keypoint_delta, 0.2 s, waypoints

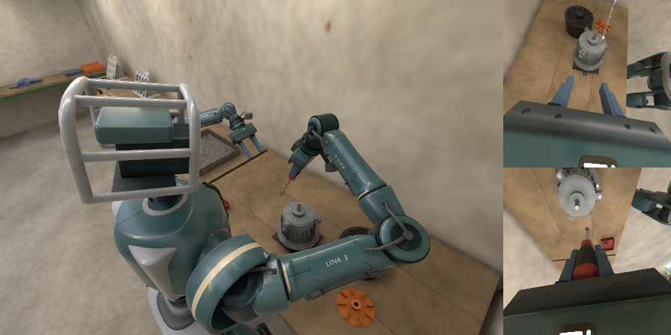R 101 482 588, -26 92 31, -69 4 -72, 29. L -39 543 802, 46 70 -54, -76 1 -65, 48. Base. Camera 869, -6 61 79, 100 10 0

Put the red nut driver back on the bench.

R470529498457484500511491534 L487487456501500501501500501 B500500500
